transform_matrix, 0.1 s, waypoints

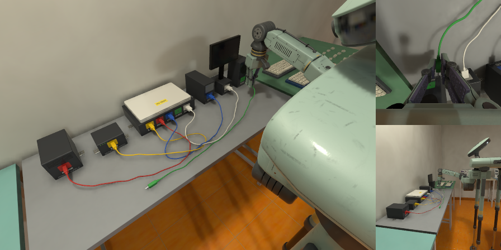R 649 -415 88, 7 -1 -100, 30 95 1, 11. Base. Camera 136 326 591, 62 -41 -67, -60 -80 -6
matrix: -0.950 0.305 0.071 0.649 0.305 0.952 -0.013 -0.415 -0.072 0.009 -0.997 0.088; gripper: 0.011
base: 0.000 0.000 0.000

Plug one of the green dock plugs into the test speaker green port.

matrix: -0.988 0.135 0.076 0.672 0.134 0.991 -0.009 -0.453 -0.076 0.002 -0.997 0.085; gripper: 0.000
